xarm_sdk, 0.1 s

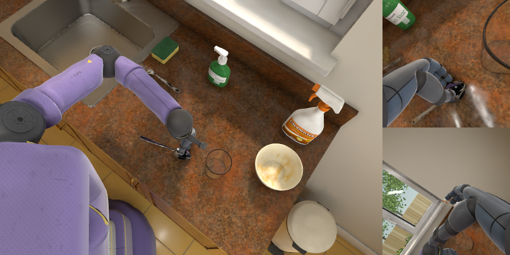R 477 -87 1245, -8 99 12, 100 8 -3, 83, tips 17 -11 104, 26 92 107, 7 92 107. L 444 268 935, -23 -40 -88, -45 -76 47, 19, tips 17 -23 105, 26 -57 106, 7 -57 106. Camera 376 -36 1836, 10 38 -92, 99 -12 6
right.set_servo_cartesian([476.7, -86.7, 1245.1, -14.1, -82.7, -71.5])
right.set_gripper_position(850)
right.move_thumb(16.7, -10.8, 104.2)
right.move_index(26.3, 91.7, 106.6)
right.move_middle(7.2, 91.7, 106.6)
left.set_servo_cartesian([443.5, 267.7, 935.2, 152.2, -0.2, -30.2])
left.set_gripper_position(195)
left.move_thumb(16.9, -22.6, 105.4)
left.move_index(26.3, -57.1, 106.3)
left.move_middle(7.2, -57.1, 106.3)

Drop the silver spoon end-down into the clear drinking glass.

right.set_servo_cartesian([476.7, -86.8, 1245.3, -13.5, -82.7, -72.0])
left.set_servo_cartesian([442.8, 267.2, 934.4, 152.0, -0.1, -30.2])
left.set_gripper_position(121)
left.move_thumb(17.0, -26.6, 105.4)
left.move_index(26.3, -52.1, 106.3)
left.move_middle(7.2, -52.1, 106.3)
